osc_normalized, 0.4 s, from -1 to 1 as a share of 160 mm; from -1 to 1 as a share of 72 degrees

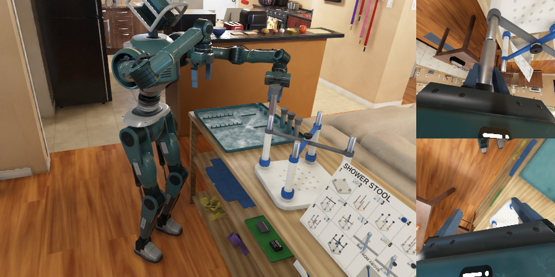R 377 -178 478, 0 0 -100, 0 100 0, 110. L 642 9 388, 11 -69 -72, 99 16 0, 31. Base. Camera 945 -1335 909, -36 80 -48, 90 43 4

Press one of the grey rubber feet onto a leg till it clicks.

[0.000, 0.000, 0.000, 0.000, 0.000, 0.000, -1.00, -0.001, 0.000, -0.082, 0.000, 0.000, 0.000, 0.99, 0.000, 0.000, 0.000]
